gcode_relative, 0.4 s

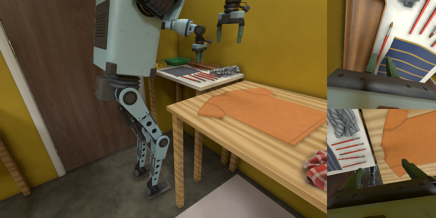R 376 -320 1038, 0 0 -100, 0 -100 0, 110. L 541 60 867, 0 0 -100, -99 -10 0, 26. Base. Camera -375 -917 1127, 46 77 -44, 84 -53 -6

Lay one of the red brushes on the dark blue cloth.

T2 G91 G1 X0.5 Y-0.7 Z-4.8 A0.1 B-0.1 C-4.9 S25.8
